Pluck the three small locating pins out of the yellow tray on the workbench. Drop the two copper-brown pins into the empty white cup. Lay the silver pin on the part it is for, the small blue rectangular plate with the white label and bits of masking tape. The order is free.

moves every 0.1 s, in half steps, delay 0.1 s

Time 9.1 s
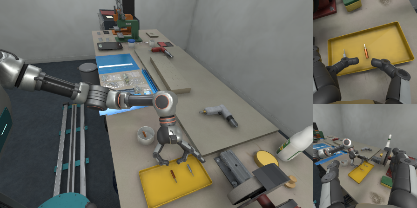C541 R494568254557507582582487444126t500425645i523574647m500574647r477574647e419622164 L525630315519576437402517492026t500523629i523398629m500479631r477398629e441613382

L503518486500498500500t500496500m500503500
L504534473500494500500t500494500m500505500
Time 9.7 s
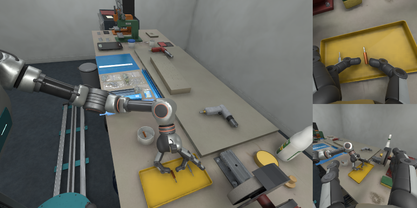C541 R494568254557507582582487444126t500425645i523574647m500574647r477574647e419622164 L526637311521576438402517488016t500518629i523398629m500484631r477398629e440616379

L500506500t500497500m500505500
Lt500497500m500505500
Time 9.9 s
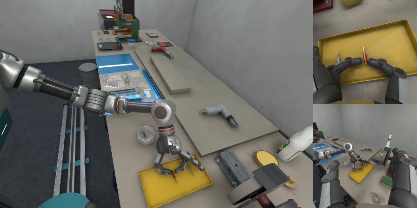C541 R494567254557507582582487444126t500425645i523574647m500574647r477574647e419622164 L525638310521575438402518488011t500516629i523398629m500487631r477398629e440617379

Lt500497501m500505500
Lt500496501m500505500
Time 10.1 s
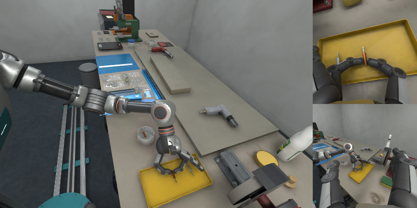C541 R494567254557507582582487444126t500425645i523574647m500574647r477574647e419622164 L525638310521576438402518488006t500515628i523398629m500490631r477398629e440617379

Lt500499501m500501500
Lt500500499i500502502m500503497r500502502
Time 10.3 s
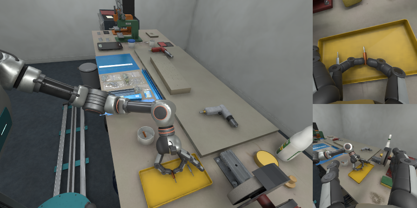C541 R494567254557507582582487444126t500425645i523574647m500574647r477574647e419622164 L525638310521575438402518488003t500513629i523398629m500492631r477398629e440616379

Li500504504m500504497r500504504
Lt500498499i500505504m500505498r500505504
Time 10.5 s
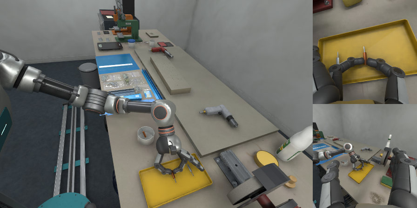C541 R494567254557507582582487444126t500425645i523574647m500574647r477574647e419622164 L525638310521576438402518488003t500513629i523398629m500492631r477398629e440616379

L499500501i500506505r500506505
L496484504
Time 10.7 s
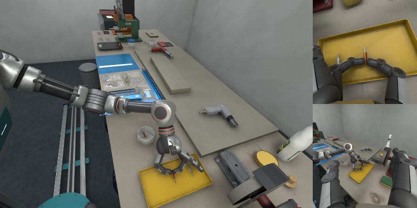C541 R494568254557507582582487444126t500425645i523574647m500574647r477574647e419622164 L526638310521576438402518488003t500513628i523401632m500492631r477401632e440616379

L491464511500498500500t500498499i500505504r500505504e500498508
L480448528499492499500
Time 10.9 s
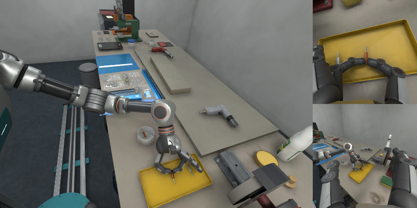C541 R494568254557507582582487444126t500425645i523574647m500574647r477574647e419622164 L525637311521576438402517488003t500513629i523404635m500493631r477404635e440616380

L466444548496486499500
L452454568496482499500
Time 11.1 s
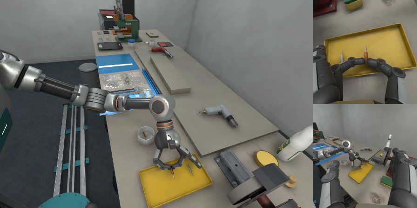C541 R494568254557507582582487444126t500425645i523574647m500574647r477574647e419622164 L523631314523575439403518485003t500513629i523407637m500493631r477407637e439617383

L442466580496480499500e443526568
L437478584496480499500e433530566
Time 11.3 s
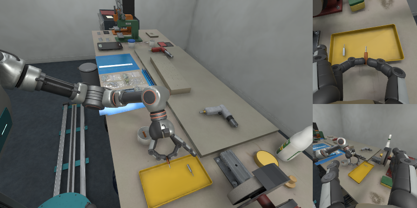C541 R494567254557507582582487445126t500425645i523574647m500574647r477574647e419622164 L518626321528574439404519478003t500513629i523408637m500493631r477408637e435619390

L437488584496480499500e428530563
L442500580496478499500e423530559
